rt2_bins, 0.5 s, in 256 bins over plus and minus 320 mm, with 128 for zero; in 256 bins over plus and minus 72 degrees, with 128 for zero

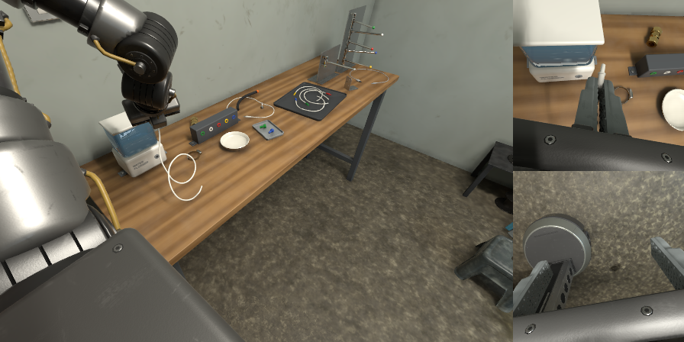R 364 -433 1106, 0 0 -100, 0 -100 0, 110. L 373 620 995, 25 64 -73, 94 -34 3, 5. Base. Head 40 43. Camera 114 53 1339, 56 47 -68, 64 -76 0

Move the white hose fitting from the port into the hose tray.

0 128 128 128 128 128 128 0 128 125 165 126 126 110 254 128 128 128 128 128
